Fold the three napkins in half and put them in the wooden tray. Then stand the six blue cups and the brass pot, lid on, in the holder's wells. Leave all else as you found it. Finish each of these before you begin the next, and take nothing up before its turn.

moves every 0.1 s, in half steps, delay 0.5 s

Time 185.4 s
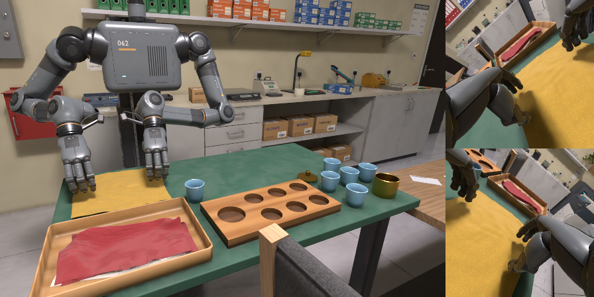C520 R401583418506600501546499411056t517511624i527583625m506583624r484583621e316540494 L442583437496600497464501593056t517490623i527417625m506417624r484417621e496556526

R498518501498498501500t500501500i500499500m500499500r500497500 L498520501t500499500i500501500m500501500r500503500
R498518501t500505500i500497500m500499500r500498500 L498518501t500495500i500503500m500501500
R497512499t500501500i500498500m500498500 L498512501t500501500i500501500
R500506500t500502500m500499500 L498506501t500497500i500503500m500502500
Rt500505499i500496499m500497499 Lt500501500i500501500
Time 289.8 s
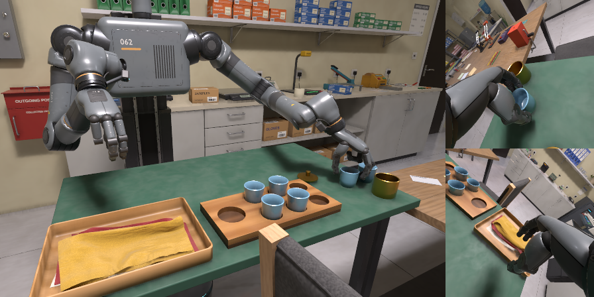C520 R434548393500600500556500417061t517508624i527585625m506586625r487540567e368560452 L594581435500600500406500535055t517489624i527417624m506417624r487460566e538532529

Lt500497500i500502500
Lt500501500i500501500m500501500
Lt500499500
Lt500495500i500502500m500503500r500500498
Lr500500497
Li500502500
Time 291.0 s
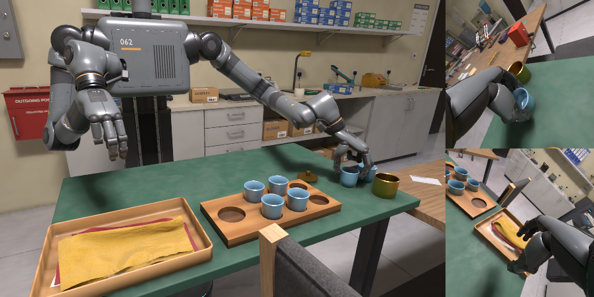C520 R434548393500600500556500417061t517508624i527585625m506586625r487540567e368560452 L594581434500600500406500535046t517484624i526422624m506421625r487460563e538532529

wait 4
L500484500t500493500r500500499
L500468500r500499498e510484504
L497458499
L491456495
L476464478i500503500
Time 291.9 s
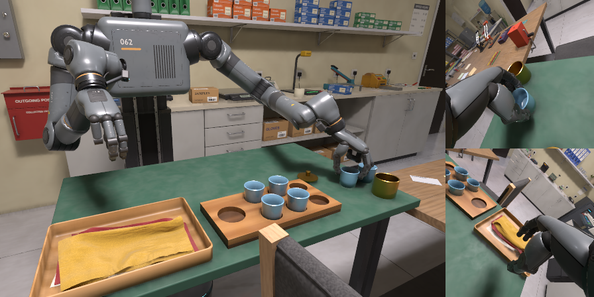C520 R434548393500600500556500417061t517508624i527585625m506586625r487540567e368560452 L594581435500600500406500535045t517484623i526423625m506421624r487459560e538532529

L457474459
L451488453
L451496453
L449500454
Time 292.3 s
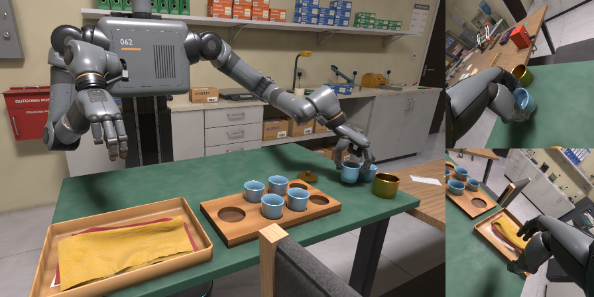C520 R434548393500600500556500417061t517508624i527585625m506586625r487540567e368560452 L594574434500600500406500535045t517484624i526423625m506421624r487458559e540529529

L449500454
L448500452
L448502452e496508458
L451502453
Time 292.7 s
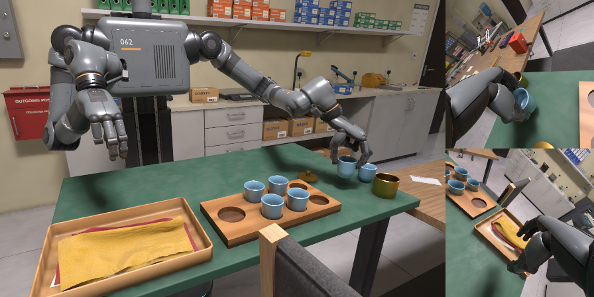C520 R434548393500600500556500417061t517508624i527585625m506586625r487540567e368560452 L585570426500600500406500535045t517484624i526423625m506421624r487458558e540532522

L454500456
L455504460
L460510465
L471514471
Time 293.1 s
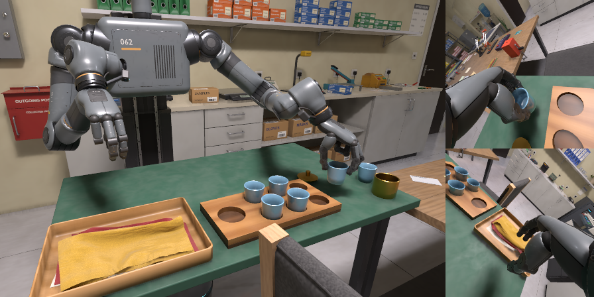C520 R434548393500600500556500417061t517508624i527585625m506586625r487540567e368560452 L573570415500600500406500535045t517484624i526423625m506421624r487458558e539535513

L479514480498500501500
L490510491
hold
hold
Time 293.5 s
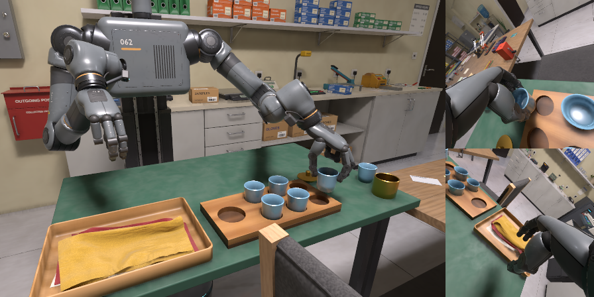C520 R434548393500600500556500417061t517508624i527585625m506586625r487540567e368560452 L563571406500600500406500535045t517484624i526423625m506421624r487458558e536537504

L498500501
L500502500
L500504500t502493499
L500504500
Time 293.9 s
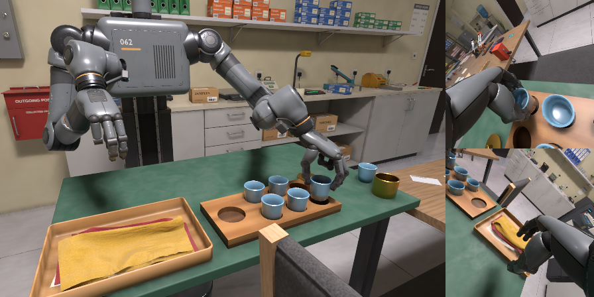C520 R434548393500600500556500417061t517508624i527585625m506586625r487540567e368560452 L560573402500600500406500535045t517484624i526423625m506421624r487458558e535538502

L500506500
L500508500
L498508501
L498508501t499494499
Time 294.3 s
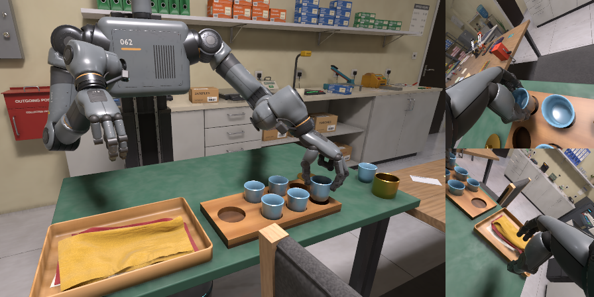C520 R434548393500600500556500417061t517508624i527585625m506586625r487540567e368560452 L560574402500600500406500535045t517484624i526423625m506421624r487458558e535538502

L501510502
L501510502
L500508500
L499508498
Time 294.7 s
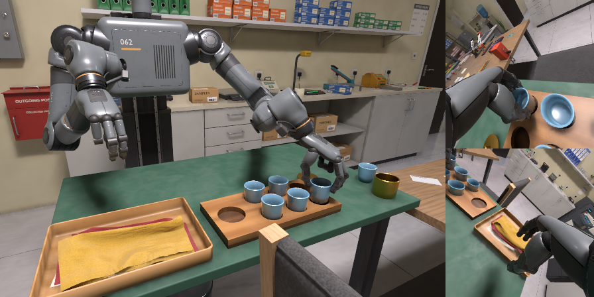C520 R434548393500600500556500417061t517508624i527585625m506586625r487540567e368560452 L560575402500600500406500535045t518483624i526423625m506421624r487458558e534539502

L500508500
L500506500
L500500500
hold
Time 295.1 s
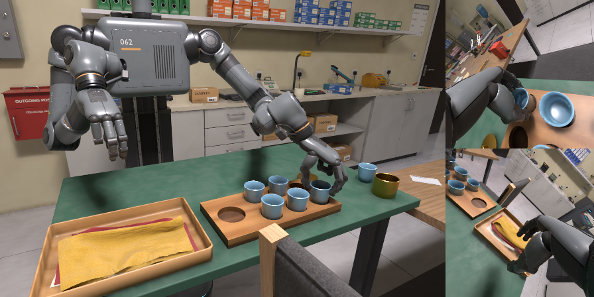C520 R434548393500600500556500417061t517508624i527585625m506586625r487540567e368560452 L560578402500600500406500535045t517484623i526423625m506421624r487458558e534539503

hold
hold
hold
hold
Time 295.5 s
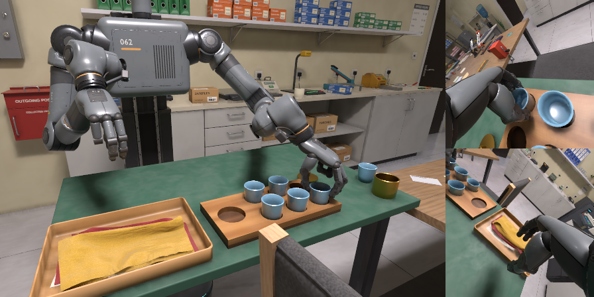C520 R434548393500600500556500417061t517508624i527585625m506586625r487540567e368560452 L560579402500600500406500535045t517484623i526423625m506421624r487458558e534539503

Lt501494500
Lt501497500i500501500m500502500
Lt500501500i500499500m500499500
hold
Lt500502500i500498500m500498500
hold
Lt499500500
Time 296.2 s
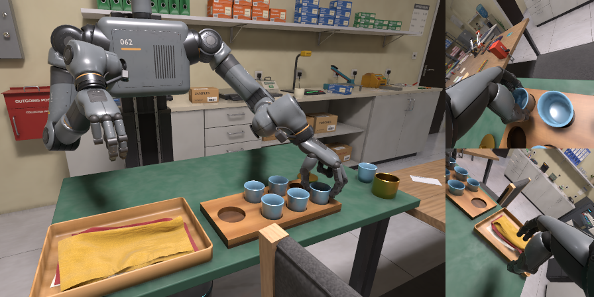C520 R434548393500600500556500417061t517508624i527585625m506586625r487540567e368560452 L560578402500600500406500535045t517484624i526423625m506421624r487458558e534539502

Lt500503500i500497500m500498500r500501502
Lm500499500r500501505
Lr500502506
Lt500501500r500501505
Lt500502500i500498500m500498500r500501503
Lr500500502
Li500498500m500498500
Lr500500501
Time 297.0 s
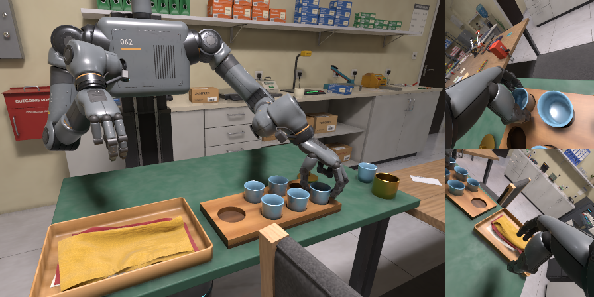C520 R434548393500600500556500417061t517508624i527585625m506586625r487540567e368560452 L560579402500600500406500535053t517488624i527419625m506418625r487459562e534539502

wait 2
L498484501
L501468502t500503500i500497500m500497500
L506458504t500504500i500496500m500496500
L513456512500496500500
L532464526500488500500
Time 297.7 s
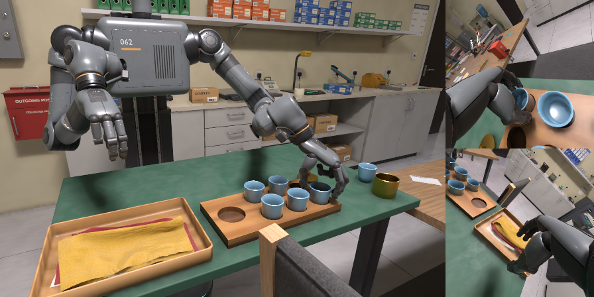C520 R434548393500600500556500417061t517508624i527585625m506586625r487540567e368560452 L560579402500600500406500535057t517490624i527416625m506416624r487460566e534539502

L550478538502482499500
L557490544503482501500
L557496544500482500500
L557498544500480500500e512490523
